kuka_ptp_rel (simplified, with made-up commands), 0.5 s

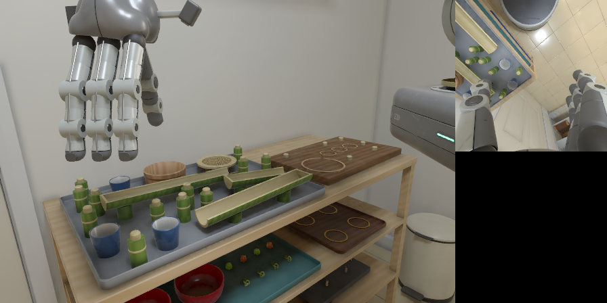R joints 0 18 7 111 -19 60 -99, 544 45 275, 0 0 -100, 0 100 0, 152, tips 0 -92 176, 30 90 178, 0 90 178, -30 90 178. Torso joints 844. Base. Camera 370 440 355, 11 -95 -29, -99 -10 -4

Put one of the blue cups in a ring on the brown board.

PTP_REL {A1 -0.05, A2 -0.21, A3 0.03, A4 0.15, A5 -0.01, A6 0.04, A7 0.06}
SET_base({forward 13.5, left -1.4, turn_left -12.03})
